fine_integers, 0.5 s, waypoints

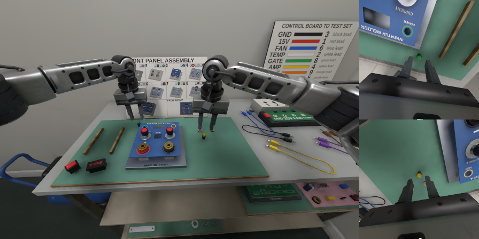R 471 -119 80, 0 0 -100, 15 99 0, 32. L 561 165 69, 0 0 -100, -9 100 0, 32. Base. Camera 127 -4 375, 80 -4 -60, -4 -100 0
47094,-11854,8034,2418,31311,-25,3159,56133,16461,6911,1432,-31350,-34,3191,0,0,0

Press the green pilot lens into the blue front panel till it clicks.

47096,-11832,8046,2420,31314,-6,3159,56176,16413,4610,1442,-31361,-20,3191,-2,0,0
